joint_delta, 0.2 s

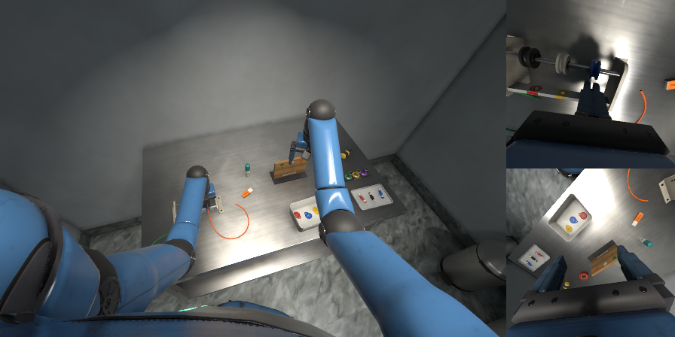R joints -16 42 74 0 -115 16, 629 -56 320, 0 0 -100, 0 100 0, 94. L joints 14 16 68 0 -84 -164, 511 324 56, 0 1 -100, 49 -87 -1, 3. Torso joints 845. Base. Camera 103 17 943, 59 14 -80, 23 -97 0

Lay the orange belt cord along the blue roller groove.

R500498504500498500500 L503493531505487496497 B500500500
